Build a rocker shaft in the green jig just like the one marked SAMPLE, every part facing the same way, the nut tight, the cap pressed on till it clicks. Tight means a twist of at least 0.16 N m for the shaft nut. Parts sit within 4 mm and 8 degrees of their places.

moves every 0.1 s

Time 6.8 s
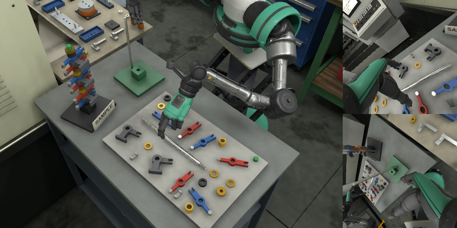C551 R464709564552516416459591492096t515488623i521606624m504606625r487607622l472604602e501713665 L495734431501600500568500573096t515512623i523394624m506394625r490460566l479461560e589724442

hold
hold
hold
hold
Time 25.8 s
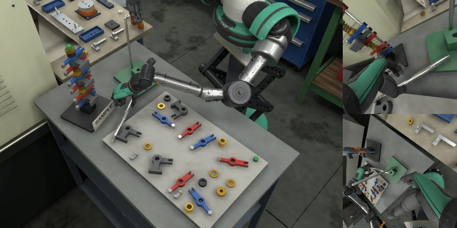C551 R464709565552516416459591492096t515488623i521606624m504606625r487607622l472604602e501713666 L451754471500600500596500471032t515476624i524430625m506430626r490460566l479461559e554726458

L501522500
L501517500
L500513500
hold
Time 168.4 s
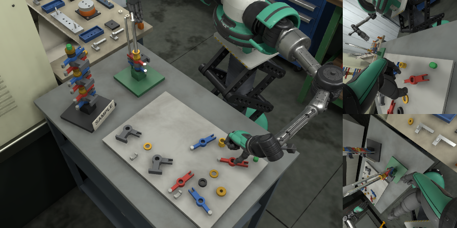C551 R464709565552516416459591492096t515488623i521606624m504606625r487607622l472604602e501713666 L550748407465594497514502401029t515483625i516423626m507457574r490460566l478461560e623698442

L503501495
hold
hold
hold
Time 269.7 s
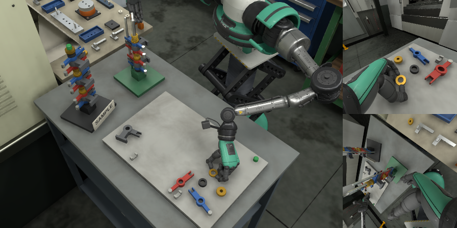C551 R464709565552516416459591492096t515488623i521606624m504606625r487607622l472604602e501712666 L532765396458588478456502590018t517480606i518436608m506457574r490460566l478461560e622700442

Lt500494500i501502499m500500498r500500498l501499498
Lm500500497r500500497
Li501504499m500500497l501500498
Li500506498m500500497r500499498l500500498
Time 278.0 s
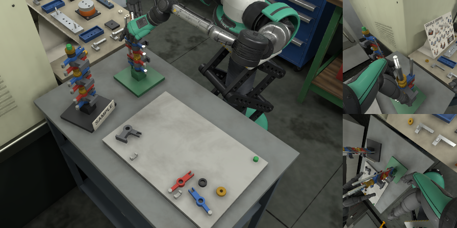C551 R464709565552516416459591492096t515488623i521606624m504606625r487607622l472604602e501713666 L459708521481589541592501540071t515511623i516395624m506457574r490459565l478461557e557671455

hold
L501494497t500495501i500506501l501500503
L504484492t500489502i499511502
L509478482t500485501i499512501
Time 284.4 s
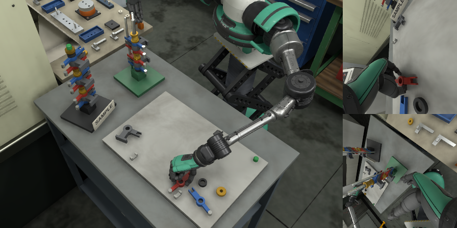C551 R464709565552516416459591492096t515488623i521606624m504606625r487607622l472604602e501713666 L502760389488594468594500466019t515477625i515429626m507457575r490460566l479461560e600701437

Lt500501500i501508499
Lt500501500i501509499
Li501506499
Lt500494499i501507498m500500499r500500499l500500499
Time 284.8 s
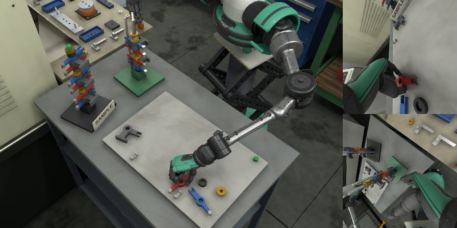C551 R464709565552516416459591492096t515488623i521606624m504606625r487607622l472604602e501713666 L502760389488594468594500466017t515478625i515435626m507457575r490460566l479461560e600701437

Lt500488498i501510497m500500497r500500497l500500497
Lt501484497i502513496l501500497
Lt501486497i502513496m500500497r500500497
Lt501486497i502514496m500500497r500500497l501499498
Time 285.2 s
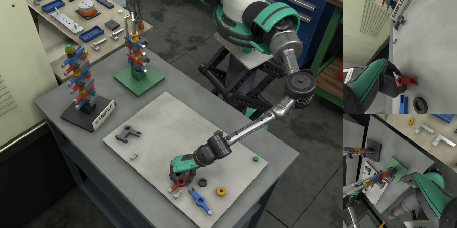C551 R464709565552516416459591492096t515488623i521606624m504606625r487607622l472604602e501713666 L503760389488594468594500466014t515475625i515435625m507457571r490460563l479461557e600701437

Lm500500497r500500497l501500498
Lm500500497r500500497l500500498
Lm500500497r500500497l500500498
Lt501488497i502512497m500500497l500500498
Lt501486496i502514496m500500497r500499497l500499498
Lt501488497i502512497m500500497l500499498
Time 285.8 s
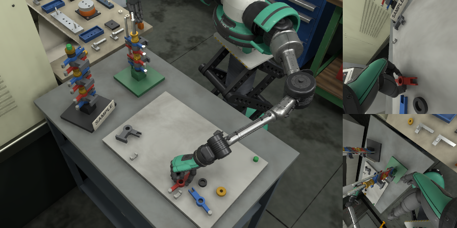C551 R464709565552516416459591492096t515488623i521606624m504606625r487607622l472604602e501713666 L503760389488594468594500466014t515475624i515435625m507457566r490460558l479460553e600701437

Lt501489498i502511497
L500499500t501494499i501507498m500499498r499499499l500499499
L500490500m500499500r499498500l500499500
L499480502500498500500m500499501l500500501
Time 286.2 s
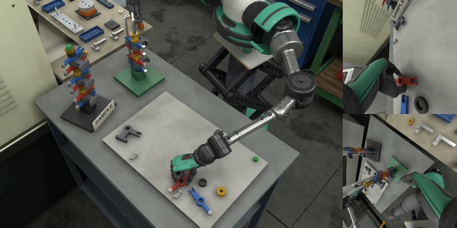C551 R464709564552516416459591492096t515488623i521606624m504606625r487607622l472604602e501713666 L503758389489594468594500466015t515476625i515435625m507456564r490458557l478459552e600701437

L494477514500491500500t500493498r500499501
L489483528500483499500m500500502r500500501
L485490538500478500500
L483496543500475500500t500490498i501509498m499500500e499490500
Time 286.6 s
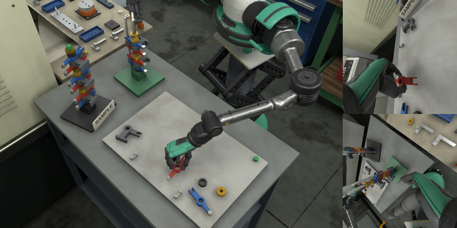C551 R464709565552516416459591492096t515488623i521606624m504606625r487607622l472604602e501713666 L498752400497594466600499490015t515476624i515435625m507456566r490458558l478459552e603697437

L482499545500473500500t501489498i502510497m500500499r500499499e491489500
L481499545500472500500t501488498i502512497m500500498l500499499
L481499544500471501500t501487497i502513496r500499498
L482500543500472501500t501486497
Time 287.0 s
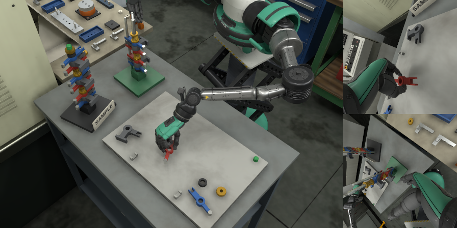C551 R464709565552516416459591492096t515488623i521606624m504606625r487607622l472604602e501712666 L491752419510594468595500530015t515475624i515436625m507456564r490457557l478458552e596694437

L484502540499474500500i502514496m500499499
L486507534500478499500
L491514521500486500500
L497518508500494500500e487503502
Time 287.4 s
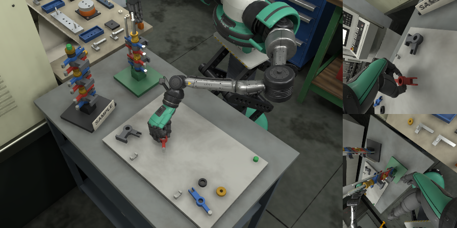C551 R464709565552516416459591492096t515488623i521606624m504606625r487607622l472604602e501712666 L487756431518594471584500554015t515475624i515436625m507455563r490457556l478458551e582694439

L501517502e495502501
L501511500
L500506500
hold
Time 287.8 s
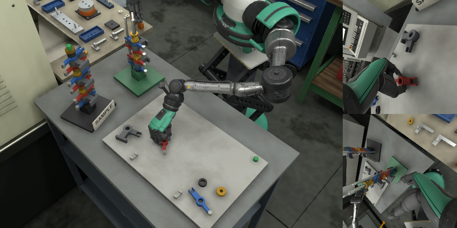C551 R464709565552516416459591492096t515488623i521606624m504606625r487607622l472604602e501712666 L487760431519594471584500554015t515475624i515436625m507455563r490457556l478458551e580695439

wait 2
Lt501489497i501510497
Lt501496499i501504499
Lt500501500i500499500
Lt500501500
Lt500501500i500498500
Lt500502500i500497500
Lt500505500i500493500m500500501r500501501l500500501
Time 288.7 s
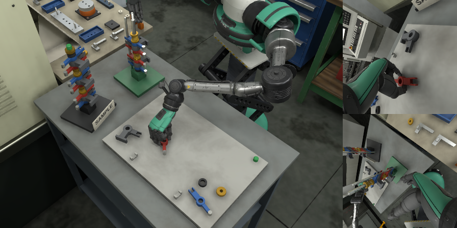C551 R464709565552516416459591492096t515488623i521606624m504606625r487607622l472604602e501713666 L487760431519594471584500554019t515478624i515434625m507455563r490457556l478458551e580695439

Lt500509500i500486500m500501505r500502503l501502503
Lt500507500i500485500m500502507r500501503l501502505
Lt500503500i500487500m500502508r500501506
Lt500499500i500492500m499500506r500501505l500500503
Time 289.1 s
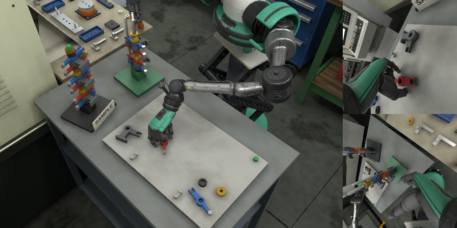C551 R464709565552516416459591492096t515488623i521606624m504606625r487607622l472604602e501713666 L487760431518594471584500554032t515485624i515419625m507457571r490459562l478460556e580695439

Lr500500504l500500502
Lt500498500m500500502r500501504l501501503
Lt501491499i501508500r500500502l501501502
L500499500t501483498i501517499m500500497r500500498l501500499
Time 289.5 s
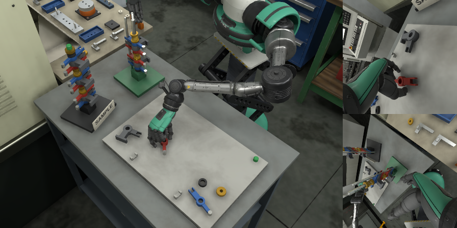C551 R464709565552516416459591492096t515488623i521606624m504606625r487607622l472604602e501713666 L487760431518594471584500554027t515480624i515420625m506457574r490460566l479461559e580695439

L500490500t502477495i502525496m500500497
L501480500502502500500t500507501i500499501m500500501r500500501l500500501
L502477498509507502500t499514501i499491501m500500502r500500502l500500502
L504483496518513504500t499516501i499490501m500500502r500500502
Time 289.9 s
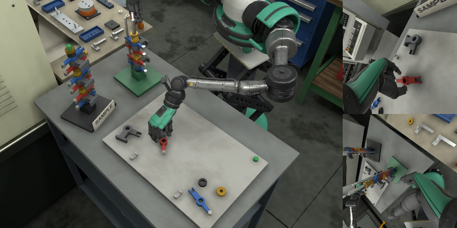C551 R464709565552516416459591492096t515488623i521606624m504606625r487607622l472604602e501713666 L487754431517596476587498550023t515479624i515426625m506457573r490460565l479461559e584694438

L505489495523517505500t499506500i499496500m500500501r500500501
L505493495525518506500t500501500i499500500
L504495495525518506500t500498500i500501500
L504495494525518506500
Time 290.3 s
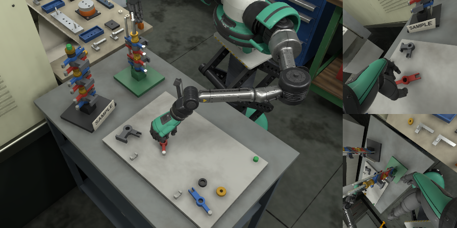C551 R464709565552516416459591492096t515488623i521606624m504606625r487607622l472604602e501713666 L489751430507599510597491521030t515484624i515422625m506457574r490460566l479461559e593696437

L504495494525519506500
L503496494525519507500
L502497496523516506500
L502498497519513505500
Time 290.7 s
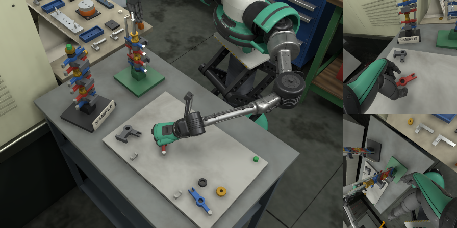C551 R464709565552516416459591492096t515488623i521606624m504606625r487607622l472604602e501713666 L490749430505591541600497495029t515484624i515422625m506457574r490460566l479461559e590701437

L501498499512508503500
hold
L500499500501501501500
hold
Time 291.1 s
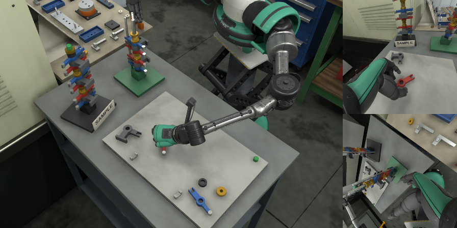C551 R464709565552516416459591492096t515488623i521606624m504606625r487607622l472604602e501713666 L490748429505588547599501489029t515484624i515422625m506457574r490460566l479461559e587703438

L501500500500500500500
hold
hold
L500500500
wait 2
L496509499500501499500
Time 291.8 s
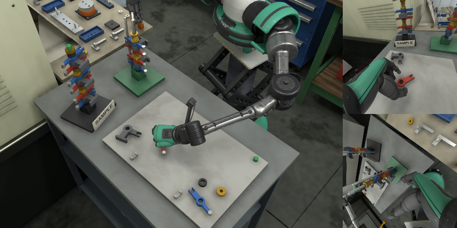C551 R464709565552516416459591492096t515488623i521606624m504606625r487607622l472604602e501713666 L490748429505588547599500489029t515484624i515422625m506457574r490460566l479461559e587703438

L492517499
L492521499500501500500e486505502
L495520499
L498517500500501500500
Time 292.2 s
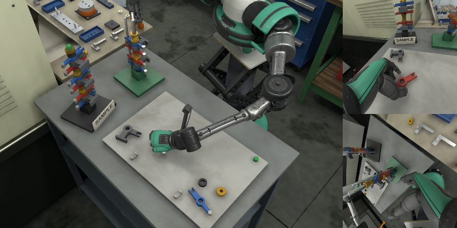C551 R464709565552516416459591492096t515488623i521606624m504606625r487607622l472604602e501713666 L487756429506588547599500488029t515484624i515422625m506457574r490460566l479461559e582705439

L500515501
L500509500
hold
hold
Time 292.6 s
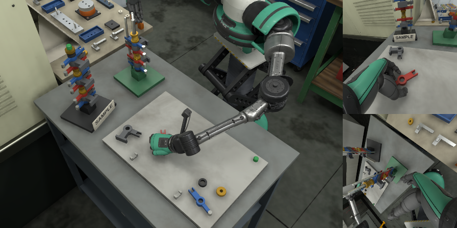C551 R464709565552516416459591492096t515488623i521606624m504606625r487607622l472604602e501713666 L487760429506588547599500487029t515484624i515423625m506457574r490460566l479461559e581707439

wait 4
Lt500496500i500505500
hold
Lt500496500i500505500
Lt500496500i500505500
Li500506500
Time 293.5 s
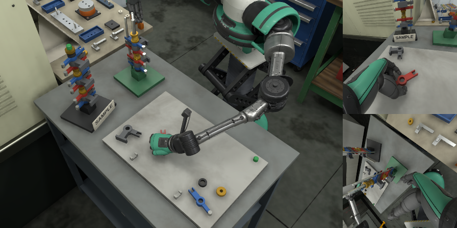C551 R464709565552516416459591492096t515488623i521606624m504606625r487607622l472604602e501713666 L487760429506588547599500487023t515479624i515426626m506457574r490460566l479461559e581707439

Lt500497500
Lt500497500i500506499
Lt500497500i500507499
Lt500497500i500506500
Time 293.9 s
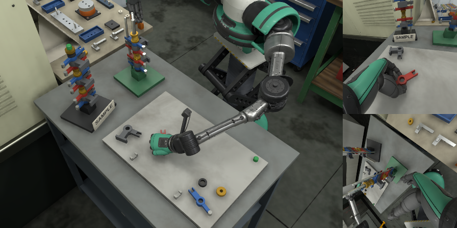C551 R464709565552516416459591492096t515488623i521606624m504606625r487607622l472604602e501713666 L487760429506588547599500487017t515476624i515432625m506457574r490460566l479461559e581707439

Lt500496500i500502500
Lt500499500
Lt501494499i501507498m500500499r500500499l500500499
Lt501490498i502512497m500500497r500500497l500500497
Li501511497l501500497
Lt500492498i500508498m500500497r500500497
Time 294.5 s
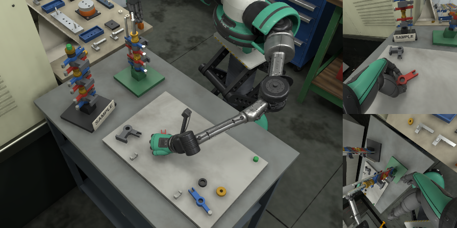C551 R464709565552516416459591492096t515488623i521606624m504606625r487607622l472604602e501713666 L487760429507588547599500487014t515475624i516434625m506457572r490460564l479461557e581707439

Lt500496499i500504499m500500497r500500497l501499498
Lm500500497l500500498
Lm500500497r500500497l500500498
Lt500495499m500500497r500499498l500499498
hold
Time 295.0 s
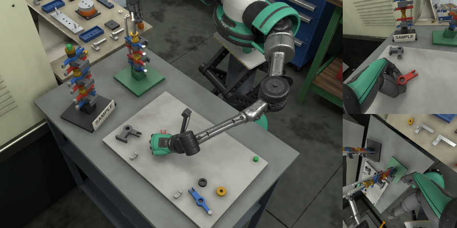C551 R464709565552516416459591492096t515488623i521606624m504606625r487607622l472604602e501713666 L487760429507588547599500487015t515475624i515434625m507456566r490459559l479460554e581707439

L500494500
L500483500
L499470504500499501500
L499462509499497501500
